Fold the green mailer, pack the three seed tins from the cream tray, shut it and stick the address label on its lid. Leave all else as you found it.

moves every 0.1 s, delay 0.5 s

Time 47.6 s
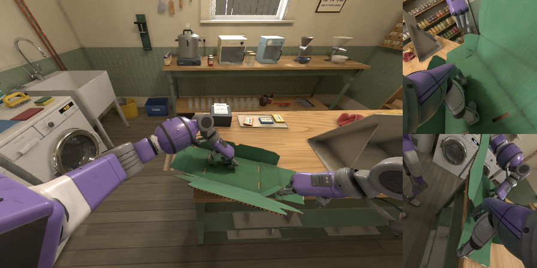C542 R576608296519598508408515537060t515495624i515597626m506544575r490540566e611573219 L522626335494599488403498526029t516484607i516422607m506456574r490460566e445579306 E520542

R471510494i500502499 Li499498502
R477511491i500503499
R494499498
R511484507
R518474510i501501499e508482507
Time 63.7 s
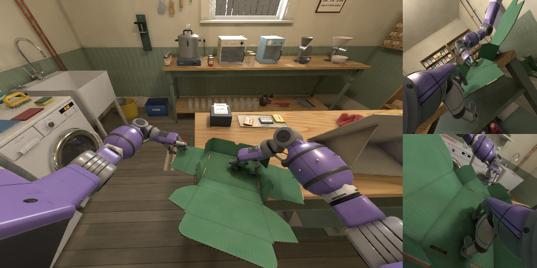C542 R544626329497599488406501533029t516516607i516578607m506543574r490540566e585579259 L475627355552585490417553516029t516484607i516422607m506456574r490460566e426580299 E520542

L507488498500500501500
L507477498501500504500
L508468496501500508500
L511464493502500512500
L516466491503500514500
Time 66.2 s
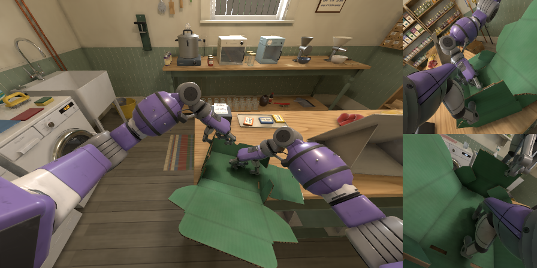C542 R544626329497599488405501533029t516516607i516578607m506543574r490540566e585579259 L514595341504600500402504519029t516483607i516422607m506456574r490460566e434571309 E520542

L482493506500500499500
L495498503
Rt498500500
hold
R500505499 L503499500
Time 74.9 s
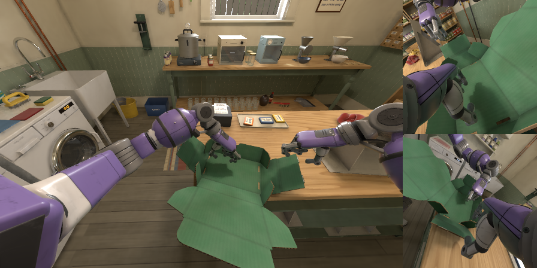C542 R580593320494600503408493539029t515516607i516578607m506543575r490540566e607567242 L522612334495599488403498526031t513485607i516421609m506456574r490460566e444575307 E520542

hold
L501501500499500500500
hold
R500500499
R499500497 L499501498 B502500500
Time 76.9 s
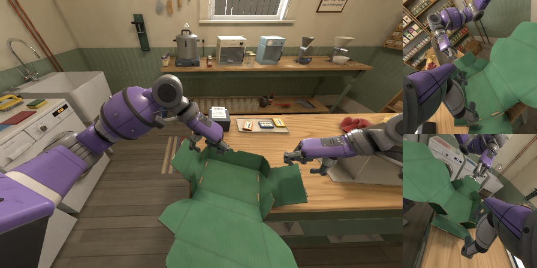C542 R576591309494600503408493539029t515516607i516578607m506543575r490540566e611568232 L505584319500600500402500519029t516484607i516422608m506456574r490460566e420568304 E520542

hold
hold
hold
Rt501499503i499502504
Rt503493511i498509513
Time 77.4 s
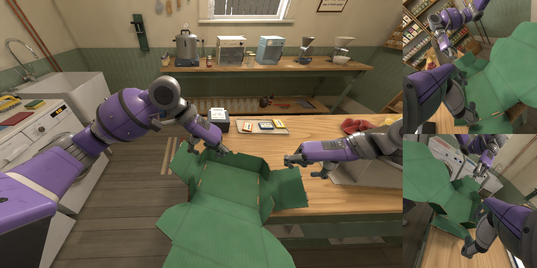C542 R575591307494600503408493539029t515516607i516578607m506543575r490540566e611568231 L504584316500600500402500519029t516484607i516422608m506456574r490460566e418568303 E520542

Rt501484516i499520516
Rt497476513i500520512
Rt499479506i501516504
hold
Rt500495499i500503499
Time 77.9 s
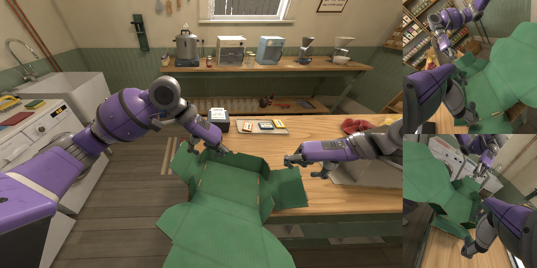C542 R575591307494600503408493539030t516516608i516579610m506543575r490540566e611568231 L504584316500600500402500519029t516484607i516422608m506456574r490460566e418568303 E520542

hold
Rt500503501i506506499r500496500
Rt501509501i507506498r500500506
Rt503519503i507506498r499501507
Rt503530503i503510496r499501507
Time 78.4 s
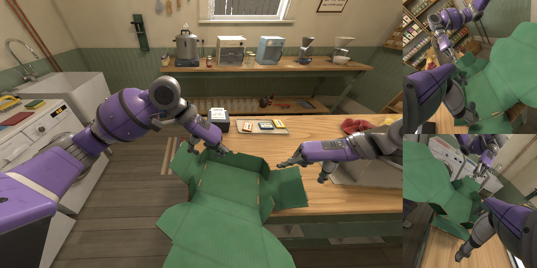C542 R575591307494600503408493539069t516489623i515603624m506543575r490540566e611568231 L504584316500600500402500519029t516484607i516422608m506456574r490460566e418568303 E520542

Rt503529501i501511495r499502507
Rt503526498i501509495r500502507
Rt502515498i501507496r500503507
Ri501505497r500503507
Rr500504507
Ri500505497r500504507
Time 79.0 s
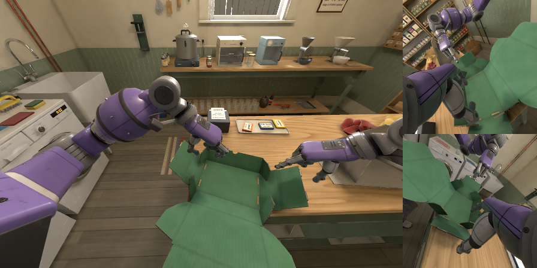C542 R575591307494600503408493539056t518506626i523612622m506543575r489540573e611568231 L504584316500600500402500519029t516484607i516422608m506456574r490460566e418568303 E520542

Rr499505507
Ri500503498r499505507
Rr500505506
Rr500503505
Rr500502504 Lt500501503i499498504
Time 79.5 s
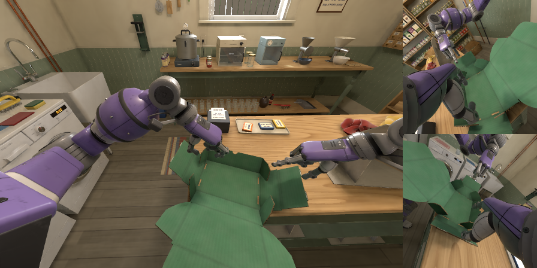C542 R575591307494600503408493539037t521531625i524623616m506543575r489544584e611568231 L504584316500600500402500519029t516484607i516422608m506456574r490460566e418568303 E520542

Rr500501504 Lt501507510i498491512
Rr500501504 Lt502516516i499481516
Rr500501504 Lt499524513i501480512
Rr500501504 Lt499521506i501484504
Rr500501504 Li501493500
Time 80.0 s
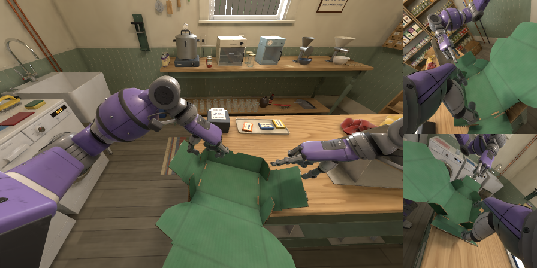C542 R575591307494600503408493539038t521532625i524627613m506543575r488551594e611568231 L504584316500600500402500519029t516484607i516422608m506456574r490460566e418568303 E520542

Rr500501504 Lt499505499i500497499
Rr500501503
Rr500502504
hold
Rr500502503
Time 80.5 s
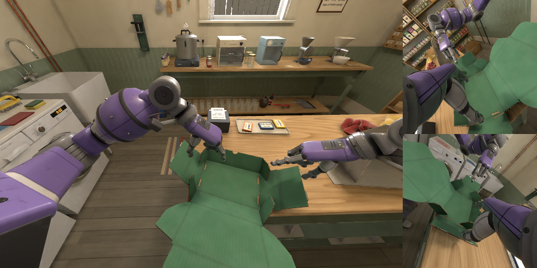C542 R575591307494600503408493539038t521532625i524627613m506543575r488552600e611568231 L504584316500600500402500519065t516507624i515398625m506456574r490460566e418568303 E520542

Rr500502503
Rr500502503
Rr500502503 L499500499t500492501i500503500
Rr500502503 L494502496500499499500t500487501i500509500
Rr500502503 L488505492500498497500t500485501i500510500
Rr500502503 L486506491499497497500t500487500i500507499
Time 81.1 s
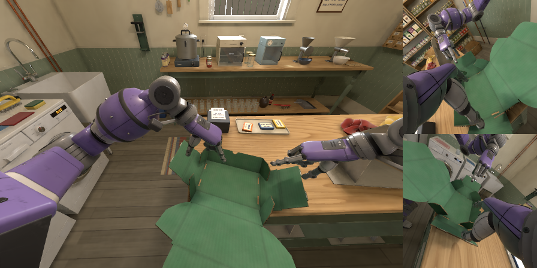C542 R575591307494600503408493539038t521532625i524627613m506543575r488556608e611568231 L504584316500600500402500519070t515512623i515398625m506456574r490460566e418568303 E520542

Rr500502503 L486506491499497497500t500487500i500508499
Rr500502503 L487507491500498497500t500488500i500512500
Rr499503503 L488508492500498497500t500494500i500511500
Rr499503503 L489510492499498498500t500496500i500506500
Rr500503503 L489511493499498498500t500499500
Rr500503503 L491513495500498498500t500491499i500508499m500500498r500500499
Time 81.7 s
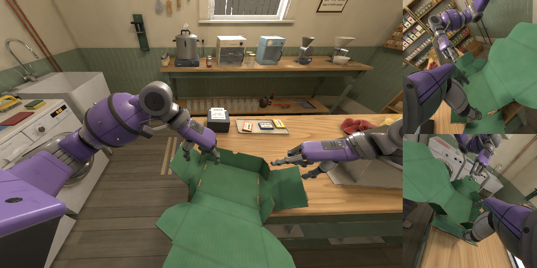C542 R575591307494600503408493539038t521532625i524627613m506543575r488559613e612568231 L500586314503600500401503516048t515496624i515409625m506456574r490460566e412568298 E520542

Rr500503503 L493515496t500501500i500501500m500500501r500500501
Rr500503502 L496516497500500499500t500494499i500507499m500500499r500500499
L498514499t500503501i500497501m500500501r500500501
L499509500
hold
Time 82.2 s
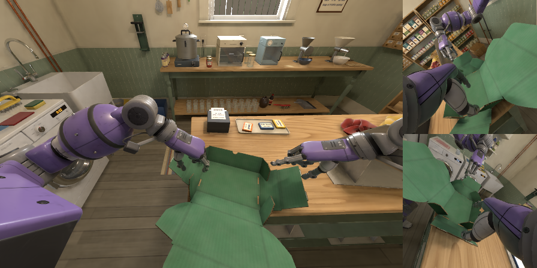C542 R575591307494600503408493539038t521532625i524627613m506543575r488563618e611568231 L494591309508600499401508512032t515486624i515421625m506456574r490460566e401566290 E520542

Lt500501500
hold
L500501500t500495500i500505500
L501508500t500494500i500506500
L501515500i500506500
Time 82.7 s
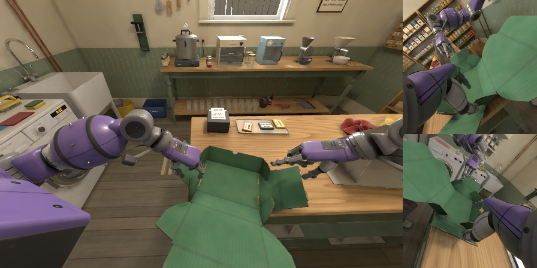C542 R575591307494600503408493539038t521532625i524627613m506543575r488567621e611568231 L492598308510599499401510511028t515483625i515424626m506457574r490460566e397566285 E520542

L500517500t500495500i500505500
L500517500t500497499i500505499
L500517500t501490498i501511498m500500498r500500498
L500516500t500499499i500503499m500499500r500500499
L500509500t500495499i500505499m500500499r500500499
Lt499503501i499495501m500500501r500500501
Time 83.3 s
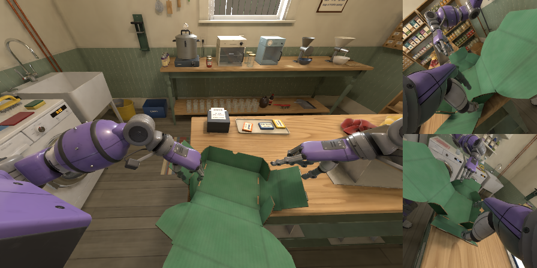C542 R575591307494600503408493539038t521532625i524627613m506543575r488567621e611568231 L492603308510600499401510511021t515479625i515428626m506457574r490460566e397567284 E520542

hold
Lm500500501
R503501499501500501500 Lt500498500i500503500
R514507497503502506500 Lt500495500i500505500
R526513495505504510500 Lt500495500i500505500
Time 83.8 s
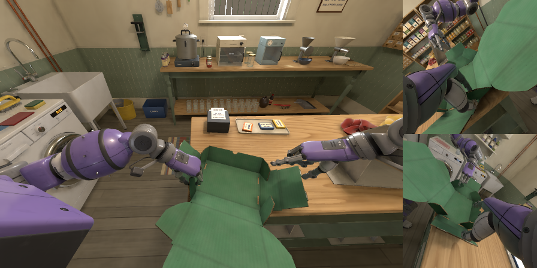C542 R575591307494600503408493539038t521532625i524627613m506543575r488567621e611568231 L492610308510599499401510511011t516473623i516436624m506456573r490460565e398570282 E520542

R530514494506504512500 Lt500496500i500505500
R530514494506504512500 Lt500496500i501505500
R530516494506504512500 Lt500496500i501505500
R529516494506504512500 Lt500496500i501505500
R529516494506504512500 Lt500496500i500505500
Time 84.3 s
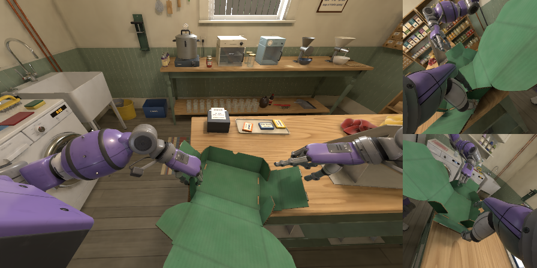C542 R579593306488599506410486541038t521532625i524627613m506543575r488567621e612569228 L492610308510599499401510511011t515472624i515436625m506456574r490460566e398570282 E520542

R527517496506504511500 Lt500496500i500505500
R516522499506501511500 Lt499496500i500505500
R504528503506499512500 L501500501500502501500t500496500i501505500
R492533507505497511500 L505500505500507504500t500495500
R485531510505495510500 L510500509501511507500t501495498i501507498
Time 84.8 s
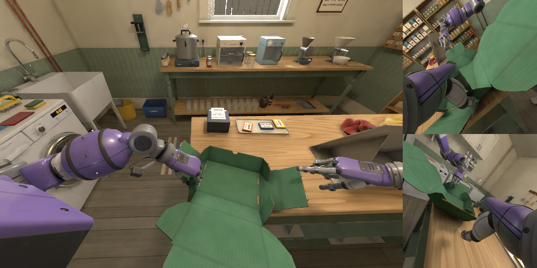C542 R595601303466592519419461544038t521532625i524627613m506543575r488567621e612573218 L492610308510599499401510511001t515466624i516443626m506456574r490460566e398570282 E520542

R483516510505495509500 L512501511501510507500t501487494i502514494m500500497r500500497
R484500510504496508500 L511502511501508505500t502480491i504522490
R484492510503496505500 L509504510501506502500t502479491m500500497r500500497
R485490510502495503500 L507506510m500500497r500500497
R485490510501494503500 L506508510500501500500i504519491m500500497r500500497
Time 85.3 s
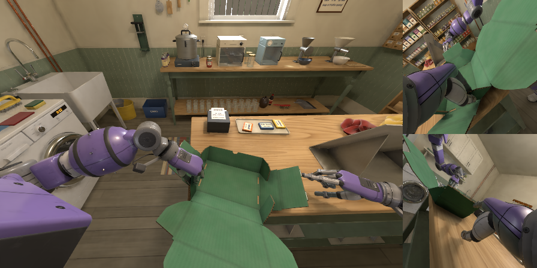C542 R598615305447580529430439538038t521532625i524627613m506543575r488567621e606580223 L493610309506600499402506518000t515462625i517447626m506456574r490460566e400571285 E520542

R484491511500494503500 L505511511m500500497
R484492512500494501500i500502498 L503513510t503480492m500500497r500500497
R483492511500494500500i500505497 L502515508
R483493511500494500500 L501517504m500500497r500499497
R484494511500494500500i500505496 L499518500
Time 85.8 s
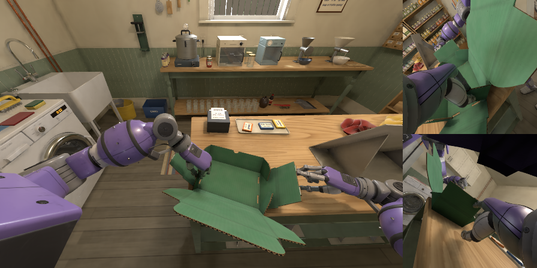C542 R589614311435571528435429527038t521532625i524627613m506543575r488567621e600583233 L498611315500600500404500529000t515461624i517450625m506456570r490460562e411576293 E520542

R491496506i500501499 L499512499t505480492m500500497
Ri500497503 Lt504480492i504519491m500499498r500499499
Ri500493505 L498510499500500501500
Ri501494504 L498510500
Ri500496503 Lr500499499
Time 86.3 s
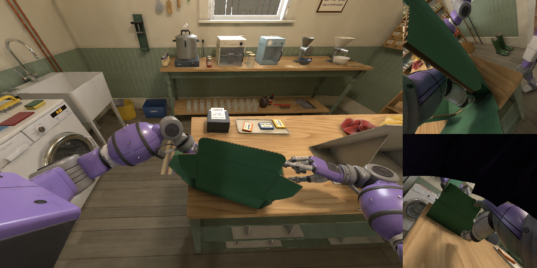C542 R579610316431569520433428519039t521532625i524630611m506543575r488567621e597582242 L500616319500600500405501530000t514462624i517450625m506456566r490459558e415578294 E520542

Ri500501500
R500500502
Ri500504497
R500499502i499505497
hold
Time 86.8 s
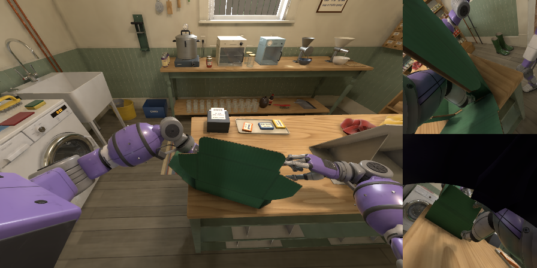C542 R578609317431569519433428518037t521532625i524624614m506543575r488567621e596581244 L500617320500600500405500530000t514462624i517450625m506455563r490458556e415578294 E520542

Ri499505496
Ri500503497
R499502506502500500500i501501499
R496504515506500499500i501497502
R494506520507499499500i501495504
